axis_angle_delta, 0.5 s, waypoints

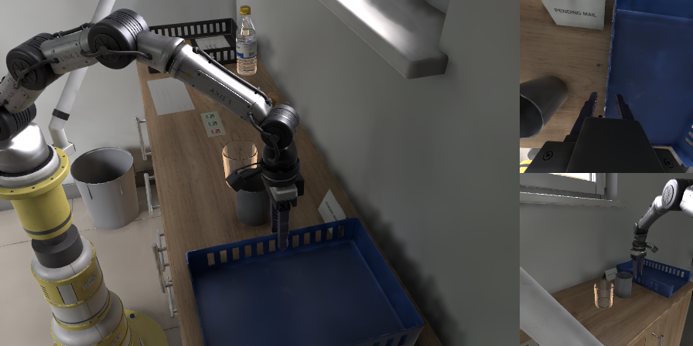R 573 108 61, 3 -3 -100, 70 -71 5, 34. Camera 847 -450 715, -38 68 -63, 87 49 0

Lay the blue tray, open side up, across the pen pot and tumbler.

position: 0.1 -0.2 -3.6; rotation: 0.28 -0.94 -0.18 0.1; gripper: 2.6
